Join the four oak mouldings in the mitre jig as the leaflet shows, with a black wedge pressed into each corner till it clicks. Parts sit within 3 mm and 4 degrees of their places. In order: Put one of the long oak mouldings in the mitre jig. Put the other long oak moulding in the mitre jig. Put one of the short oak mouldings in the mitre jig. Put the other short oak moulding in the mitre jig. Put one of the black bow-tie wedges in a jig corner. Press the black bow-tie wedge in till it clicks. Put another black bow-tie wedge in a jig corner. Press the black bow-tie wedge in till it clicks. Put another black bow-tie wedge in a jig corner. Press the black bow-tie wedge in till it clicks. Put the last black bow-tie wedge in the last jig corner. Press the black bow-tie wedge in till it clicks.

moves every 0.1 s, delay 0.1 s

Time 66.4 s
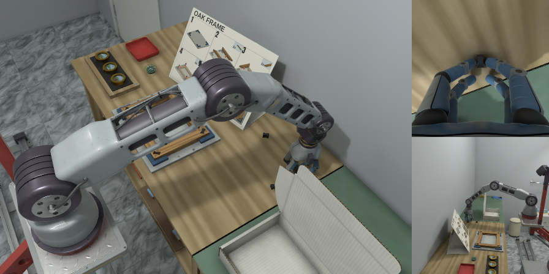C550 R581760434501600500599500514014t518486647i518516647m482516647r482485647e511643403

Rt500506500i500494500m500494500r500506500
R500500500t500506500i500494500m500494500r500506500
Rt500501499i500498499m500494499r500506499
R500499500t500503499i500496498m500498499r500502499
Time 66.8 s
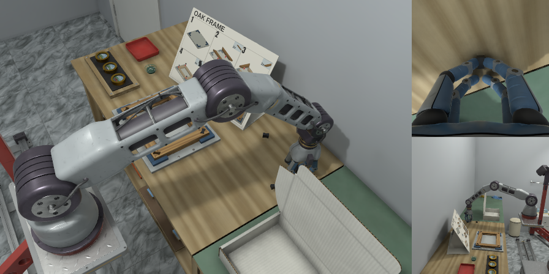C550 R581760435501600500599499514006t518491648i518512648m482508647r482493647e511643403

R500493500t500507497i500489496m500493497r500506497
R500486500t500512495i500483493m500488494r500512494
R500479500t500514493i500480491m500484492r500515492
R500478500
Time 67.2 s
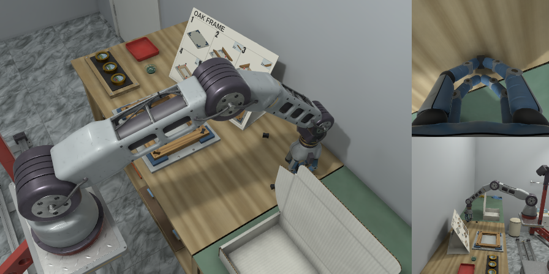C550 R581757435501600500599499514004t518492647i518511647m482506646r482495646e510639403

R500484500m500486493
hold
hold
hold
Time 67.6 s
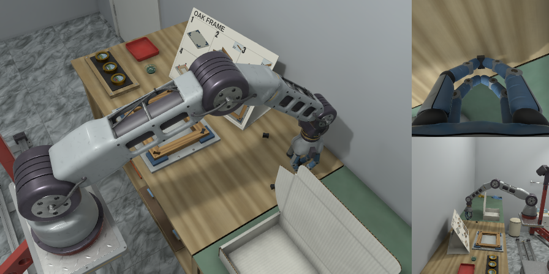C550 R581751435501600500599499514003t518492647i518511647m482506646r482495645e509637402

R498493500
R493487501500498500500
R479487502500493500500
R463495504500488501500
R448498506500484501500
